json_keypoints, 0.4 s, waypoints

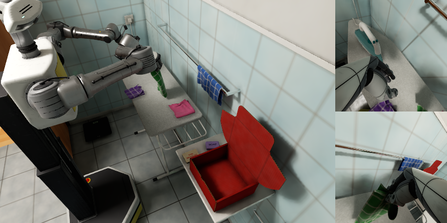R 627 193 285, 27 9 -96, 72 -68 14, 0, tips 17 42 135, 26 55 136, 6 54 136, -11 51 131. L 571 483 233, 35 -71 -61, -35 -71 62, 26, tips 15 -30 134, 25 -71 136, 7 -72 135, -11 -72 131. Base. Camera 283 -881 999, 24 67 -70, 92 -39 -6
{"right": {"points": [595.3, 182.6, 400.6, 620.0, 200.1, 284.0, 634.4, 186.5, 286.7], "thumb": [17.0, 42.0, 135.3], "index": [26.5, 54.6, 135.7], "middle": [6.1, 53.6, 136.1], "ring": [-11.3, 51.4, 131.3]}, "left": {"points": [529.2, 568.3, 306.0, 563.2, 467.1, 246.6, 579.2, 499.3, 218.5], "thumb": [15.1, -29.8, 134.1], "index": [24.7, -71.4, 135.6], "middle": [6.5, -71.7, 135.2], "ring": [-11.2, -72.1, 131.3]}, "base": [0.0, 0.0, 0.000]}

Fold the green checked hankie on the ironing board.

{"right": {"points": [586.6, 185.0, 393.3, 615.4, 201.4, 277.5, 627.7, 185.4, 280.1], "thumb": [18.9, 58.3, 130.4], "index": [23.2, 45.2, 132.3], "middle": [5.9, 49.0, 133.8]}, "left": {"points": [529.1, 568.4, 305.9, 563.1, 467.1, 246.5, 579.1, 499.4, 218.3], "thumb": [15.1, -29.6, 134.1], "index": [24.7, -71.5, 135.6], "middle": [6.5, -71.8, 135.1], "ring": [-11.2, -72.2, 131.3]}}
